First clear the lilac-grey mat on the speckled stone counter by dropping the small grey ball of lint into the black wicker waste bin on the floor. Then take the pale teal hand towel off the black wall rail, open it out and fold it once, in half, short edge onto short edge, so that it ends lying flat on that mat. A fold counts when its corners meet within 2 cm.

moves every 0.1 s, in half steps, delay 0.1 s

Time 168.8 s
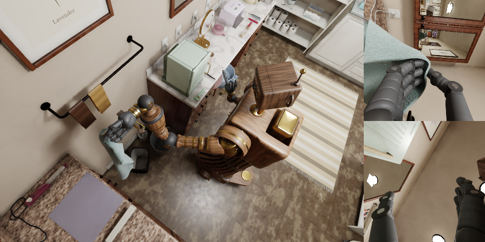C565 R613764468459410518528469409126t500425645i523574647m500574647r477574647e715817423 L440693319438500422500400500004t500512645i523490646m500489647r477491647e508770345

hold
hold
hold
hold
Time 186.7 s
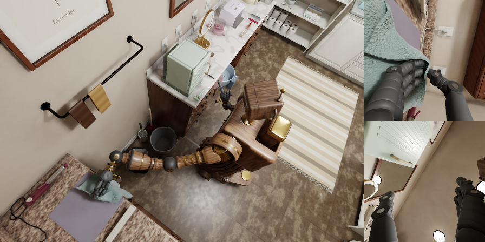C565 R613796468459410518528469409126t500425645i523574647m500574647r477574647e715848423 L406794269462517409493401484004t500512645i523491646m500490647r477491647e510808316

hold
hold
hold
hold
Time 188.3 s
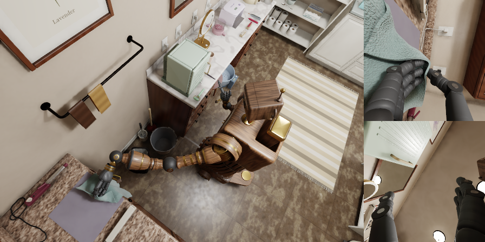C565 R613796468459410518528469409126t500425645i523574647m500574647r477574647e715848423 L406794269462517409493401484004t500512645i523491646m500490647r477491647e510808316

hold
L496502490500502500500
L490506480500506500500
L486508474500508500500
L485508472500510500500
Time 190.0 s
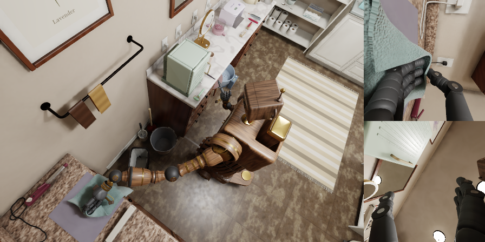C565 R613796468459410518528469409126t500425645i523574647m500574647r477574647e715848423 L394800248437518424488402487004t500512645i523491646m500490647r477491647e514805300

L492500486500508500500
hold
hold
hold
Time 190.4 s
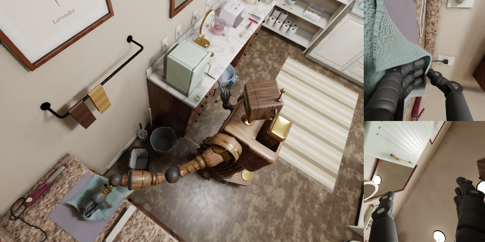C565 R613796468459410518528469409126t500425645i523574647m500574647r477574647e715848423 L392800246433518428488402488004t500512645i523491646m500490647r477491647e515804298

hold
hold
hold
hold
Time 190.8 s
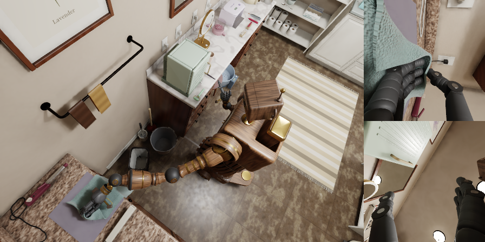C565 R613796468459410518528469409126t500425645i523574647m500574647r477574647e715848423 L392800246433518427488402487004t500512645i523491646m500490647r477491647e515804298

hold
hold
hold
hold
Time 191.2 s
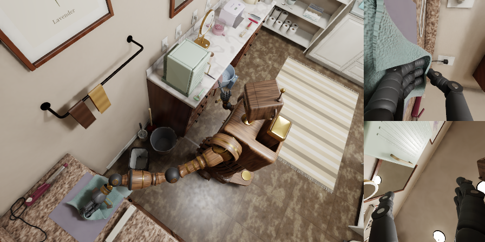C565 R613796468459410518528469409126t500425645i523574647m500574647r477574647e715848423 L392800246433518427488402487004t500512645i523491646m500490647r477491647e515804298

hold
hold
hold
hold
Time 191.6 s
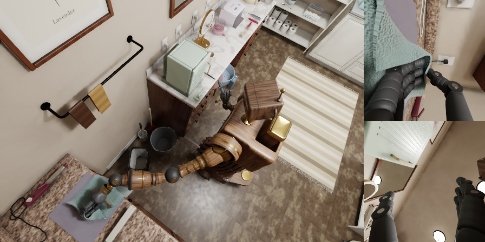C565 R613796468459410518528469409126t500425645i523574647m500574647r477574647e715848423 L392800246433518427488402487004t500512645i523491646m500490647r477491647e515804298

hold
hold
hold
hold
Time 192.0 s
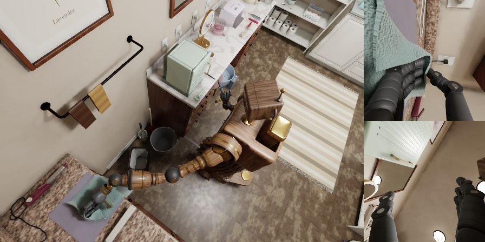C565 R613796468459410518528469409126t500425645i523574647m500574647r477574647e715848423 L392800246433518427488402487004t500512645i523491646m500490647r477491647e515804298

hold
hold
hold
hold
L496500492500504500500
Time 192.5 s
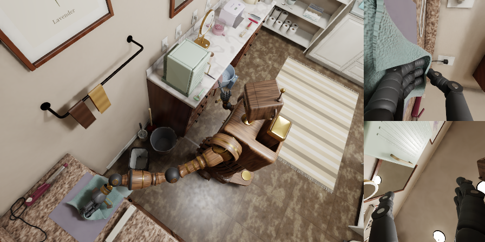C565 R613796468459410518528469409126t500425645i523574647m500574647r477574647e715848423 L392800246433518427488402487004t500512645i523491646m500490647r477491647e515804298

L490500484500506500500
L488500478500508500500
L488502480498510500500
L486500480498512500500
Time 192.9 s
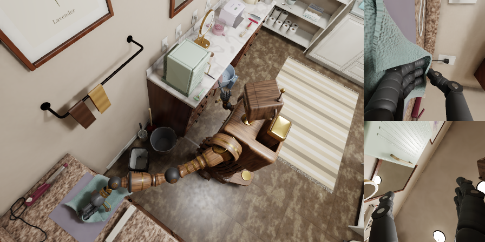C565 R613796468459410518528469409126t500425645i523574647m500574647r477574647e715848423 L390800243430518431487402488004t500512645i523491646m500490647r477491647e514802297

L486500480500512500500
L488500478500512500500
L488500480500510500500
L488500480500510500500
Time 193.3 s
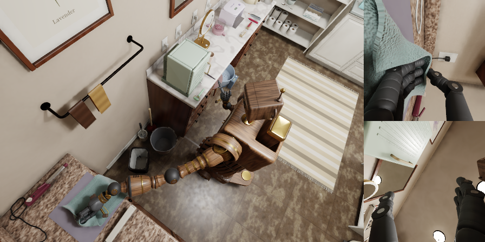C565 R613796468459410518528469409126t500425645i523574647m500574647r477574647e715848423 L387800238424517437486402490004t500512645i523491646m500490647r477491647e514799296

L490502484500510500500
L494500490500508502500
L498500496
L500500500500500500500
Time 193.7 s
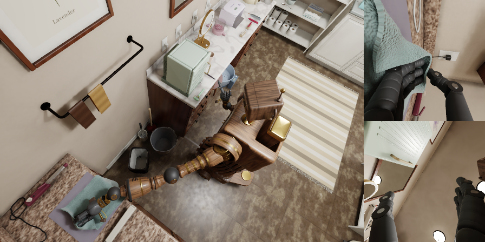C565 R613796468459410518528469409126t500425645i523574647m500574647r477574647e715848423 L385800236421517442486401490004t500512645i523491646m500490647r477491647e513794296

hold
hold
hold
hold
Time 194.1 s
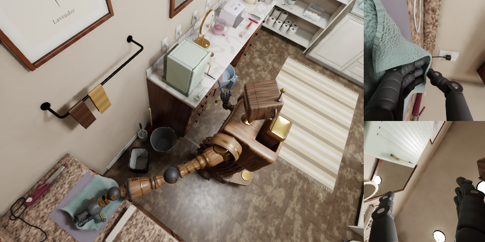C565 R613796468459410518528469409126t500425645i523574647m500574647r477574647e715848423 L385800236421517441486401490004t500512645i523491646m500490647r477491647e513794296

hold
hold
hold
hold
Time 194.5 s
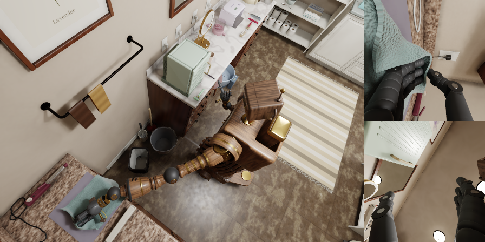C565 R613796468459410518528469409126t500425645i523574647m500574647r477574647e715848423 L385801236421517441486401490004t500512645i523491646m500490647r477491647e513794296

hold
hold
hold
hold
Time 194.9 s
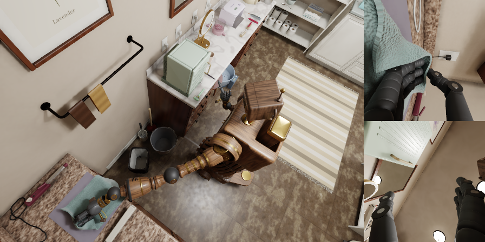C565 R613796468459410518528469409126t500425645i523574647m500574647r477574647e715848423 L385801236421517441486401490004t500512645i523491646m500490647r477491647e513794296

hold
hold
hold
hold
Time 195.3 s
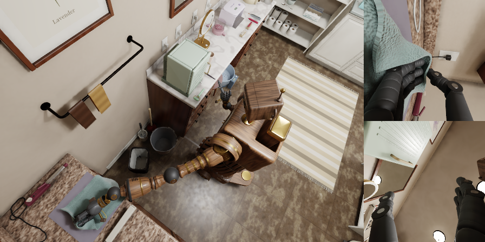C565 R613796468459410518528469409126t500425645i523574647m500574647r477574647e715848423 L385801236421517441486401490004t500512645i523491646m500490647r477491647e513794296

hold
hold
hold
L500496498i500499501m500501500r500499500
Lt500501500i500498501m500499500r500498500
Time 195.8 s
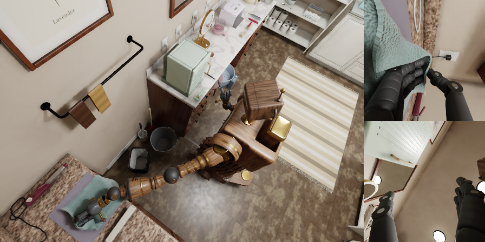C565 R613796468459410518528469409126t500425645i523574647m500574647r477574647e715848423 L385801236421517441486402490004t500512645i523491646m500490647r477491647e513794296

L500494500t500510500i500489500m500490500r500489500
L500494500t500516500i500484500m500484500r500484500
Li500485500
Li500492500
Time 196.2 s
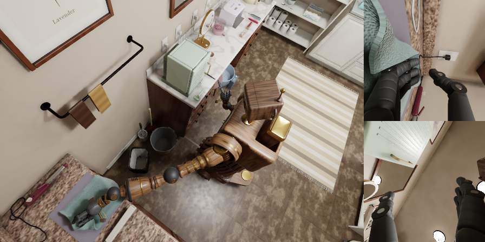C565 R613796468459410518528469409126t500425645i523574647m500574647r477574647e715848423 L385799236421517441486401490025t500522645i523479647m500479647r477479647e513794296

Lr500496500
Li500498500
Lr500498500
Lm500499499r500498500
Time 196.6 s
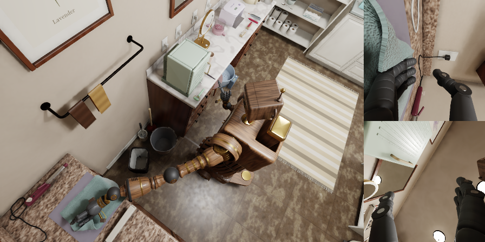C565 R613796468459410518528469409126t500425645i523574647m500574647r477574647e715848423 L385799236421517441486401490036t500528645i523475647m500474647r477475647e513793296

hold
Li500498500
Lr500498500
hold
